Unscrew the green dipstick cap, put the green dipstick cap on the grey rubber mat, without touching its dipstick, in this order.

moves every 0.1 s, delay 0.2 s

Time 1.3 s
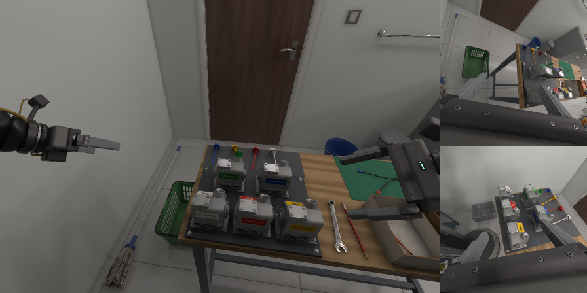C539 R562578312431565532525480595110e652558252 L424584350554566552584460464110e344555273

hold
B500500497
B500500488
B500500476
B500500464
R502500499 L502500500 B500500453
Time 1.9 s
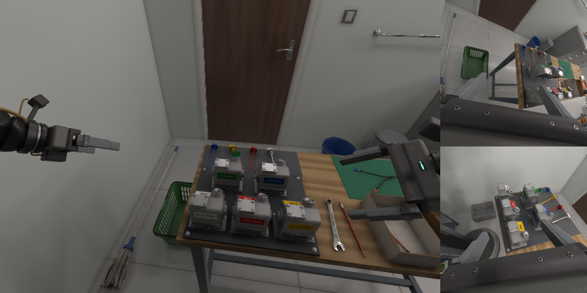C539 R562578312431565532525481595110e652558253 L424584350554566552584460464110e344555271

L502500500 B500500443
B500500435
L501499500 B500500430
R501500500 B500500425
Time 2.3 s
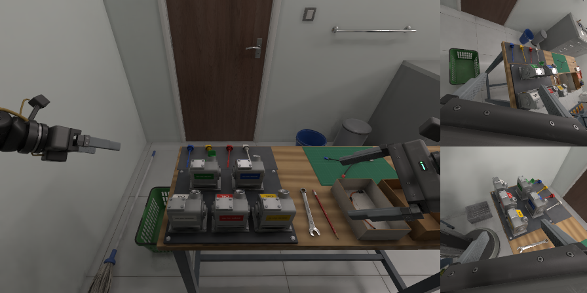C539 R562578311431565532525481595110e652557255 L424584350554566552584460464110e343554269

B500500422
L501500500 B500500421
B500500422
R500500499 B500500426
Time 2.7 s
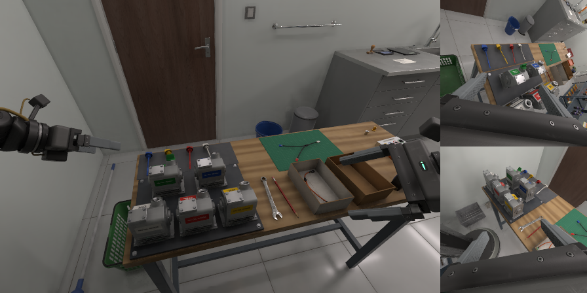C539 R562578311431565532525481595110e651557256 L425584350554566552584460464110e343553268

B500500430
B500500437
B500500446
L499500500 B500500456
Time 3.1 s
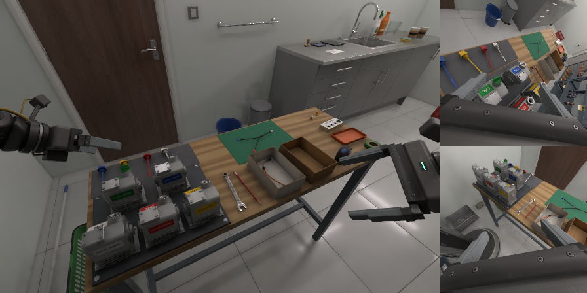C539 R562578311431565532525481595110e652558255 L425584350554566552584460464110e343552269

B500500466
L498500499 B500500477
R498500501 B500500489
L498500499 B506500498
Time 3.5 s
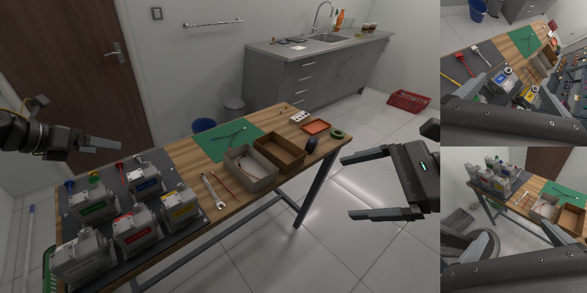C539 R562578311431565532525480595110e652558253 L424584350554566552584460464110e343553271

B519500501
B535500500
R501502506 B547500500
B555500500
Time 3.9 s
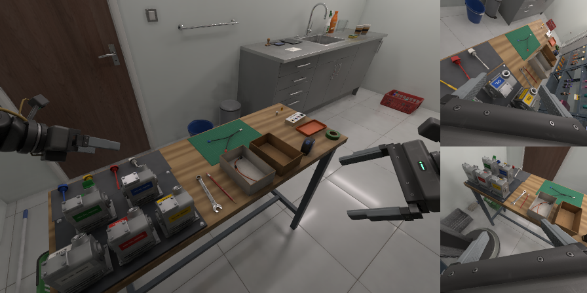C539 R562577312431565532525480595110e653558252 L424583350554566553584460463110e344555273

B557500500
B553500500
B545500500
B532500500
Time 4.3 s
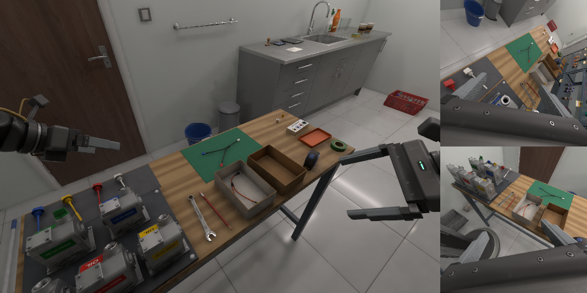C540 R562578311431565532525481595110e652557248 L424584350554566552584460464110e343555269

B517500500
B504500503
B500500509
B499500518
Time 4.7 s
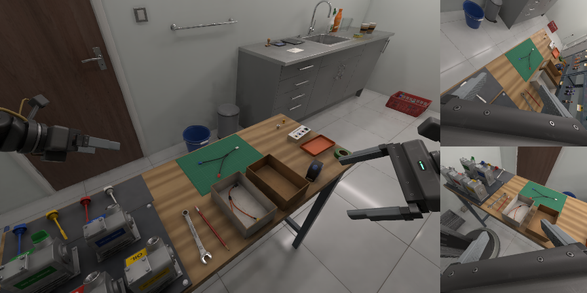C540 R562578311431565531525481595110e652557250 L424584349554566552584460464110e344555271

B500500527
B500500536
L499500501 B500500543
R499499499 B500500550
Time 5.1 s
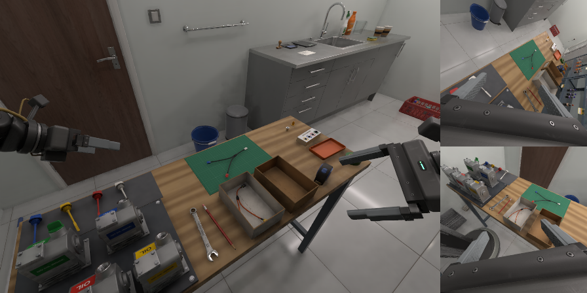C539 R562578312431565532525480595110e653558250 L424584350554566552584460464110e345555275

B500500557
R499500500 L499500499 B500500564
B500500569
R499500501 B500500574
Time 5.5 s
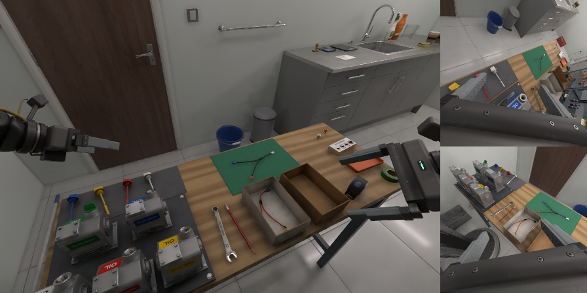C539 R562577312431565532525480595110e653558249 L424583350554566552584460464110e346556277

B500500576
B500500579
B500500583
B500500584
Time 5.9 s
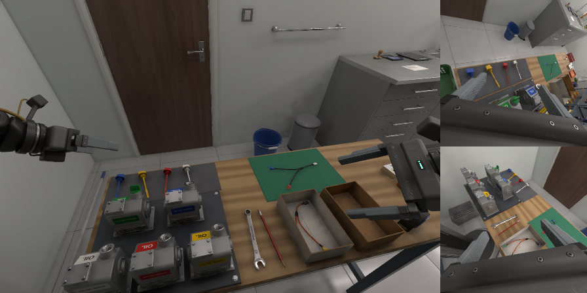C539 R562578312431565532525481595110e653558248 L424584350554566552584460464110e346556277

B500500583
B500500582
B500500581
B500500579
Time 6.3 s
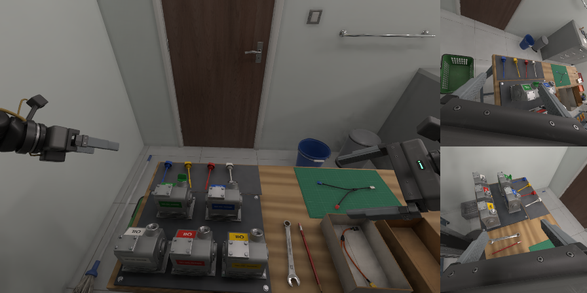C539 R562578312431565532525481595110e653558247 L424584350554566552584460464110e346556278

B500500576
B500500573
B500500567
B500500562
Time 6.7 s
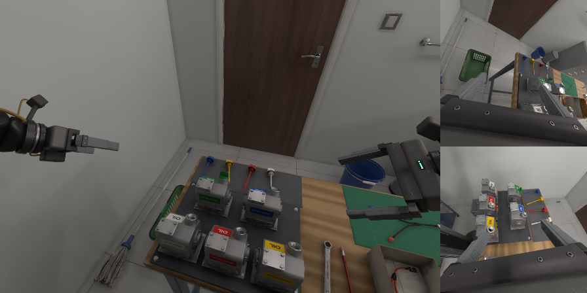C539 R562578312431565532525481595110e653558248 L424584350554566552584460464110e346557277

B500500555
B500500549
L501500500 B500500540
R501500499 B500500532
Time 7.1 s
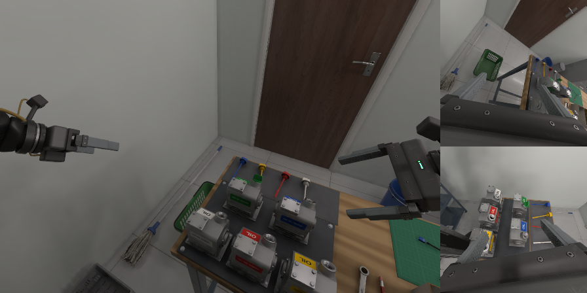C539 R562577312431565532525481595110e653558250 L424584350554566552584460464110e345557276

B500500524
L501500500 B500500516
R501500500 L502500500 B500500508
hold
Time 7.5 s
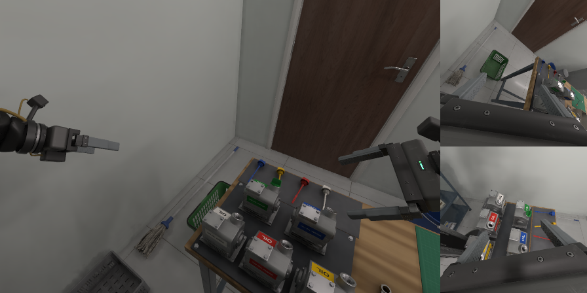C539 R562577312431565532525481595110e653558251 L424584350554566552584460464110e345556274

hold
R501500499
hold
hold
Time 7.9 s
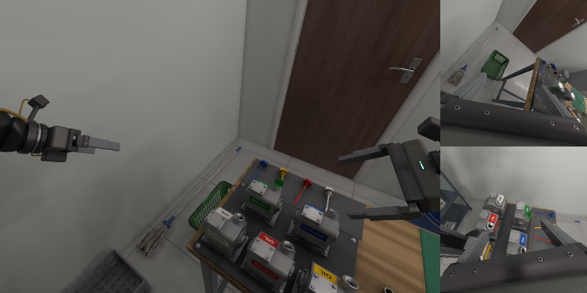C539 R562578312431565532525481595110e652558252 L424584350554566552584460464110e344555273

hold
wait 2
R499500501498501501500
R496501502494503502500
R494502503490504503500
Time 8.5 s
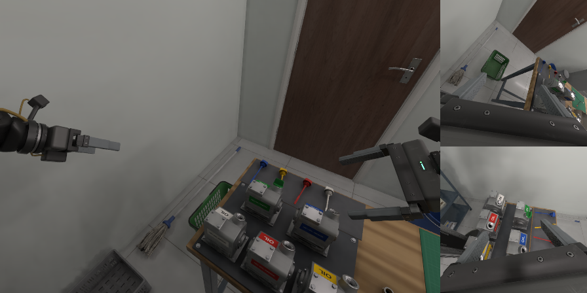C539 R562578312431565532526481595110e652558252 L424584350554566552584460464110e344555273

R492502505487506504500e496495513
R491502506484508504500e494494516
R489503507481510505500e492495517
R487504507477511505500e491494522
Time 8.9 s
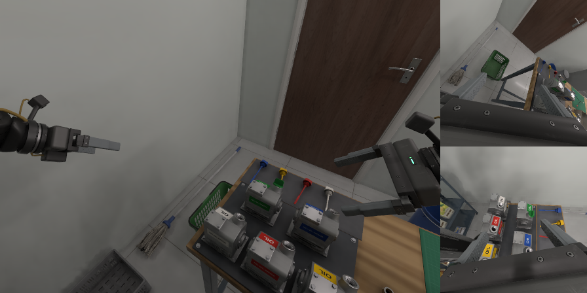C539 R560578313430566527532496594110e651557255 L424584350554566552584460464110e344555273

R485506509474513504500e488491525
R483505510471515503500e485488528
R482507510469517501500e482488530
R482507510467519500500e481485529
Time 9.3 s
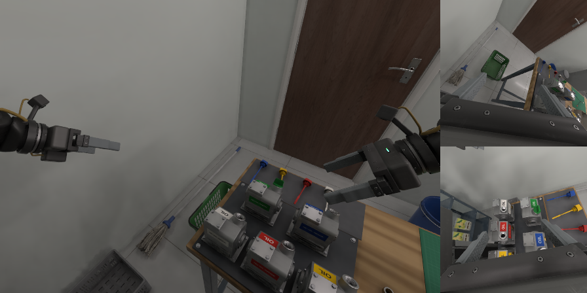C539 R554580316429568517546527584110e647554264 L424584350554566552584460464110e344555273

R483509510465522498500e479482528
R483509511464524495500e477480530
R484509512464526492500e473479531
R485510512464528490500e470476529
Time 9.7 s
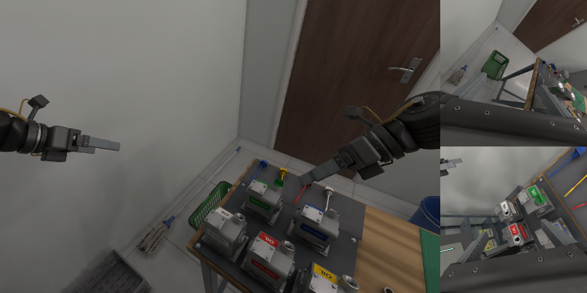C539 R547583320432573503565559548110e640549275 L424584350554566552584460464110e344555273

R486510513465530488500e468473527
R489509513466533485500e467471525
R492508514468535483500e464470523
R495507515470536481500e464470520
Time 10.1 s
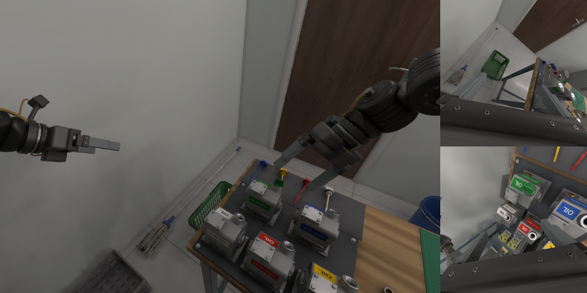C539 R542587326440580489580559489110e629540287 L424584350554566552584460464110e344555273

R498507516473537480500e463470517
R500505517477539479500e463469514
R503502518480540478500e463469511
R505499518483539479500e464471508
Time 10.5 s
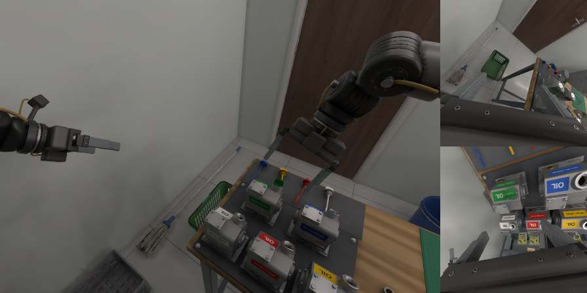C539 R540590332454587482570523433110e615528295 L424584350554566552584460464110e344555273

R507496518486539480500e464473506
R508494518490538481500e466475504
R509492518492536482500e468476501
R509490517494534483500e469479500
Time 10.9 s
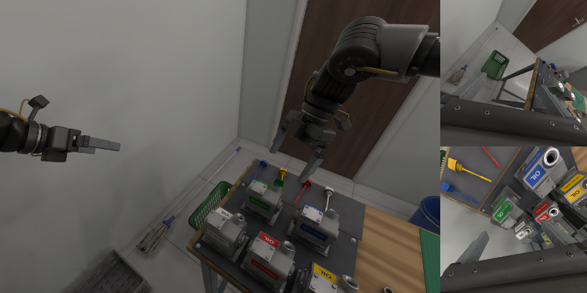C539 R542589339470593481527489404110e601517299 L424584350554566552584460464110e344555273

R509489516496532485500e471480499
R509488514498529487500e475483498
R508488513500526488500e478485497
R507489511501522490500e481488497
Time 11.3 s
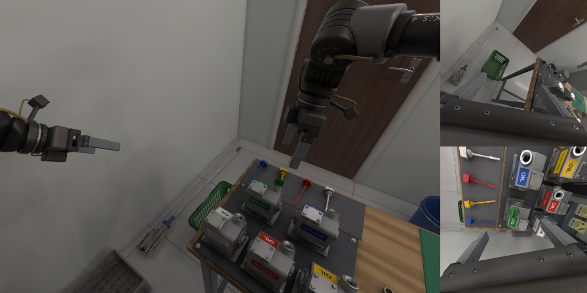C539 R546586345482597484478481404110e589509300 L424584350554566552584460464110e344555273

R506490509501518492500e484490497
R505492507501514495500e488493498
R503494505501510496500e492495498
R502496503
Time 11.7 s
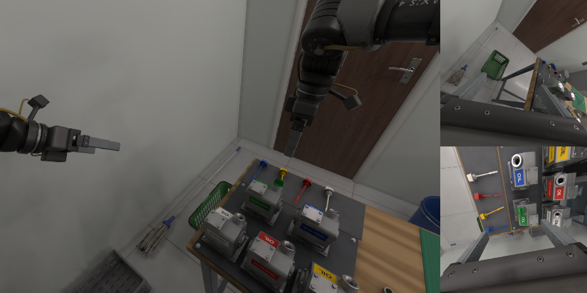C539 R549581350491599489449486415110e581503299 L424584350554566552584460464110e344555273

R501498501500502499500
hold
hold
R499509499498500502460
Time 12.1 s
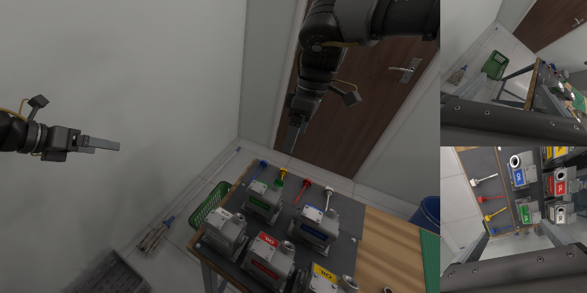C539 R549580351493599490443488419110e579502298 L424584350554566552584460464110e344555273

R498518497495500503460
R497530494491500506460
R496535493489500508460
R495536492488500509460
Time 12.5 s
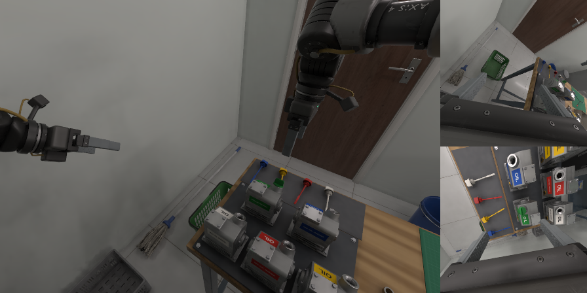C539 R549584350490598485443482420100e579504300 L424584350554566552584460464110e344555273

R495532492487500509460
R494526491487500508473
R494520491488500508500
R495513493491500506500
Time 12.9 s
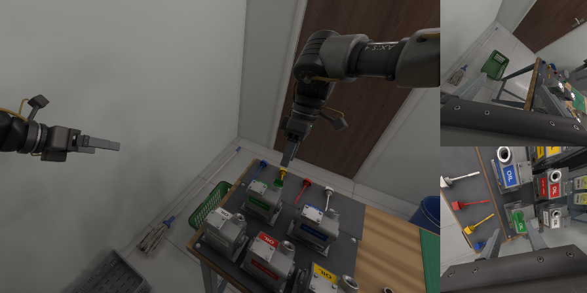C539 R546598347478593469447462424043e580516306 L424584350554566552584460464110e344555273

R497508495494500504500
hold
hold
R500500499
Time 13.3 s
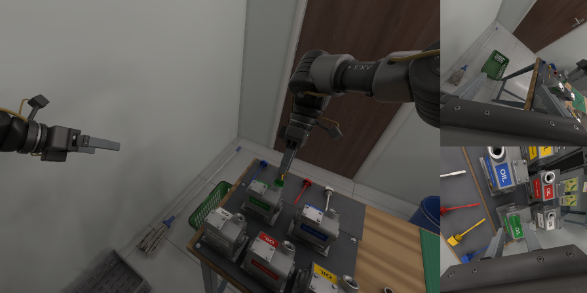C539 R545603344472587459450450429037e577523309 L424584350554566552584460464110e344555273

hold
hold
hold
R499504497500500501500
R498509494500499501500
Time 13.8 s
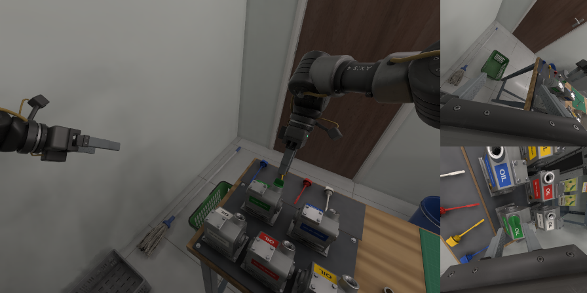C539 R545603344472587459450450429037e578523309 L424584350554566552584460464110e344555273

R496514492500499501500
R495516491500499501500
R495514492
R497510494
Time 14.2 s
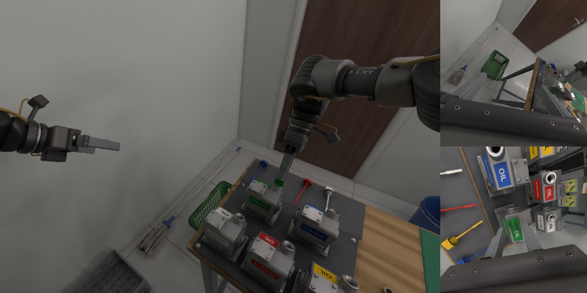C539 R544606342471586459451450429037e580525309 L424584350554566552584460464110e344555273

R499505498
hold
hold
R500500499500500500463
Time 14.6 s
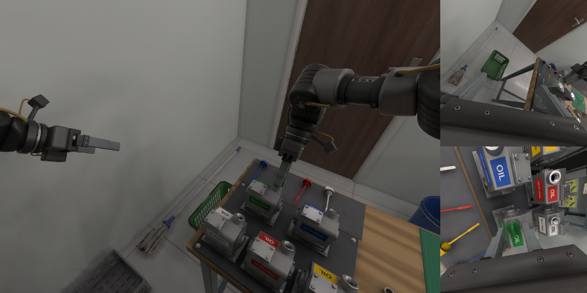C539 R542610340471586459452449428037e583528310 L424584350554566552584460464110e344555273

hold
hold
hold
R500499500
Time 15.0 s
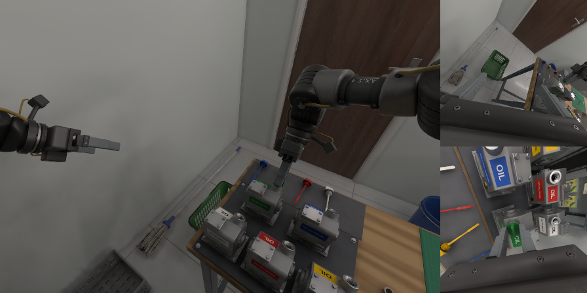C539 R542610340471586459452449428017e584529310 L424584350554566552584460464110e344555273

hold
R500499500501496502500
R500499500507480510500
R500499500513462518500
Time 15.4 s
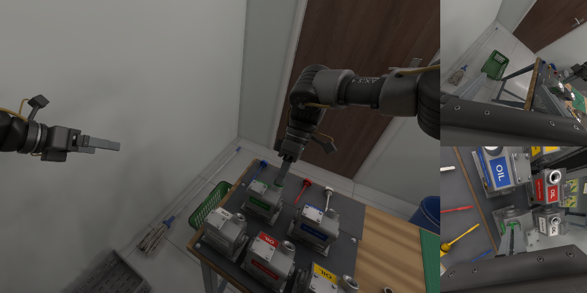C539 R542610340471586459451450429004e584529310 L424584350554566552584460464110e344555273

R500499500516451524500e498483495
R500499500517449525500
R500499500517449525500
R500499500516449525500e498493498
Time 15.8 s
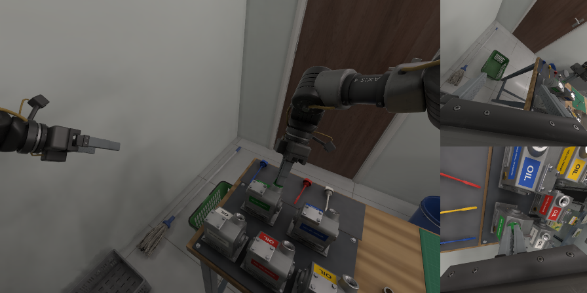C539 R542610340471586459505458409004e583525309 L424584350554566552584460464110e344555273

R500499500516449525500e499499500
R500499499517449525500e501500500
R500499499517449525500e501498499
R500499499516449525500e500498499
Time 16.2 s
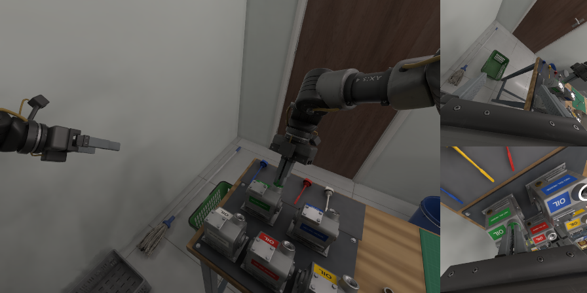C539 R542610340471586459572491431004e582522307 L424584350554566552584460464110e344555273

R501499499516449525500e500500500
R501499499516449525500e501501500
R501499499516450525500e501501500
R501499499516449525500e501500500
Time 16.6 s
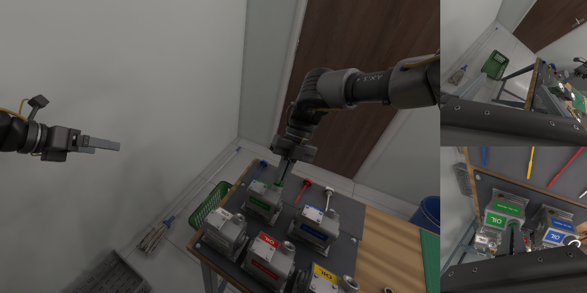C539 R542610340471586459595530496004e582521307 L424584350554566552584460464110e344555273

R501499499517449525500e500499500
R501499499517449525500e500499500
R502499499516450525500e500500500
R502498500517449525500e501500500
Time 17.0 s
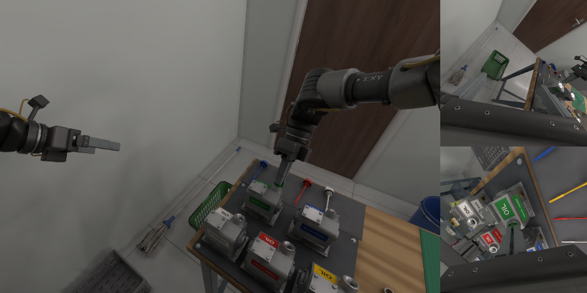C539 R542610340471586459560550562004e582521307 L424584350554566552584460464110e344555273

R502498500517449525500e501500500
R502498500517449525500e500500500
R502498501516449525500
R502497501516449525500
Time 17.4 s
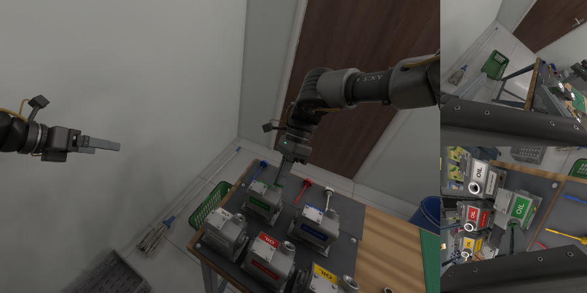C539 R542610340471587459489540591004e583521307 L424584350554566552584460464110e344555273

R502497501517449525500
R502497501516452524500
R502497501510468516500
hold
